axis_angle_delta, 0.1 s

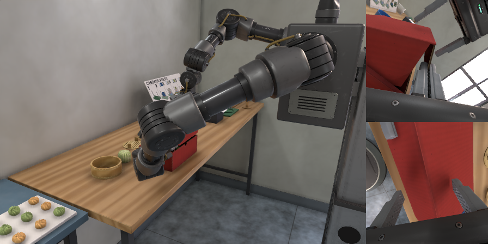R 547 -11 164, 19 0 -98, 98 1 19, 83. L 525 87 132, 0 -100 0, -82 0 57, 2. Base. Camera 8 998 549, 44 -84 -31, -88 -47 2

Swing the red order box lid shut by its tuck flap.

right position: 0.9 0.0 -1.1; rotation: 0.13 -0.99 -0.06 1.0
left position: 0.2 0.0 -0.5; rotation: 0.01 -1.00 0.00 7.4; gripper: 0.0
base: 0.0 0.0 0.0
